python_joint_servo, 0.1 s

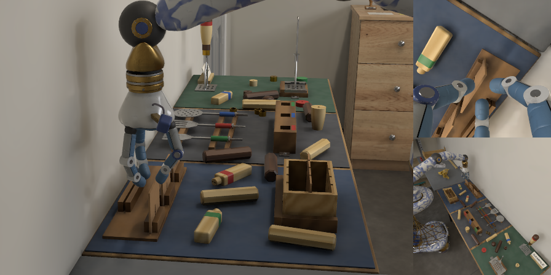R joints -16 65 -6 47 6 69 10, 675 143 109, -1 0 -100, 100 0 -1, 22, tips 0 -19 146, 16 10 146, -17 10 146. Torso joints 576. Base. Camera 455 1135 512, 12 -94 -32, -99 -12 0
arm.servo_j([-0.271, 1.127, -0.113, 0.820, 0.112, 1.209, 0.181])
arm.gripper.move(0.022)
arm.move_thumb(0.000, -0.019, 0.146)
arm.move_index(0.016, 0.010, 0.146)
arm.move_middle(-0.017, 0.010, 0.146)
torso.move(0.576)
base.move(0.000, 0.000, 0.000)

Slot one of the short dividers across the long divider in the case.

arm.servo_j([-0.271, 1.133, -0.112, 0.819, 0.112, 1.203, 0.182])
arm.move_index(0.017, 0.010, 0.146)
